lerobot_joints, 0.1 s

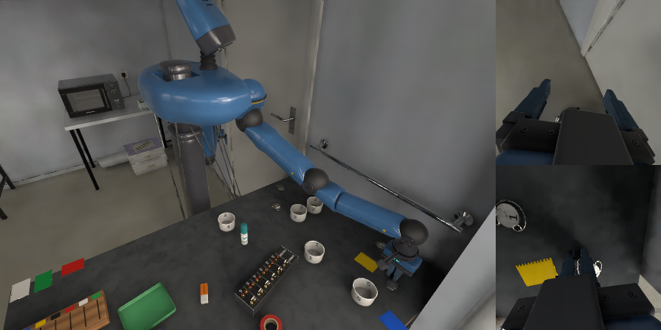R joints 82 62 33 8 -94 -82, 198 -865 764, 14 0 -99, 0 -100 0, 11. L joints 50 -13 128 0 -92 0, 302 482 666, 25 30 -92, 77 -64 0, 94. Torso joints 469. Base. Camera -480 -992 1534, 48 69 -55, 81 -59 -2
{"right_j1.pos": 82.3, "right_j2.pos": 61.7, "right_j3.pos": 33.2, "right_j4.pos": 7.8, "right_j5.pos": -94.2, "right_j6.pos": -81.5, "right_grip.pos": 12, "left_j1.pos": 50.1, "left_j2.pos": -12.6, "left_j3.pos": 127.7, "left_j4.pos": -0.1, "left_j5.pos": -92.3, "left_j6.pos": 0.1, "left_grip.pos": 100, "t1.pos": 469.0, "forward.pos": 0.0, "left.pos": 0.0, "turn_left.pos": 0.0}

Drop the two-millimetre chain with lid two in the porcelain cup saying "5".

{"right_j1.pos": 82.3, "right_j2.pos": 62.1, "right_j3.pos": 32.0, "right_j4.pos": 7.8, "right_j5.pos": -93.5, "right_j6.pos": -81.6, "right_grip.pos": 10, "left_j1.pos": 50.0, "left_j2.pos": -12.6, "left_j3.pos": 127.8, "left_j4.pos": -0.1, "left_j5.pos": -92.4, "left_j6.pos": 0.2, "left_grip.pos": 100, "t1.pos": 468.8, "forward.pos": 0.0, "left.pos": 0.0, "turn_left.pos": 0.0}
